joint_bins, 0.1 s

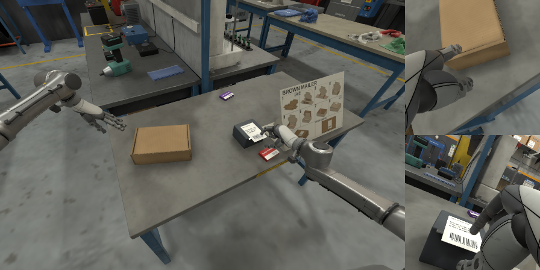R joints 7 54 -29 87 -33 5 98, 647 -371 94, 48 34 -81, 83 14 55, 25, tips 14 22 134, 16 80 135, 7 47 80, -11 43 71. L joints 58 49 -48 69 85 -82 -47, 721 367 165, -12 33 -94, -29 89 35, 59, tips 26 -89 116, 37 -158 101, 6 -170 105, -25 -160 101. Torso joints 803. Base. Head -8 46. Camera 136 -12 702, 68 -9 -72, -14 -99 0

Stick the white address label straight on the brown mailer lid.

132 127 126 124 128 128 128 54 129 132 128 128 126 128 128 128 128 128 128 128 128 128 128 128 128 128 128 145 128 128 128 128 128 128 128 128 128 128 128 128 128 128 128 128 128 128
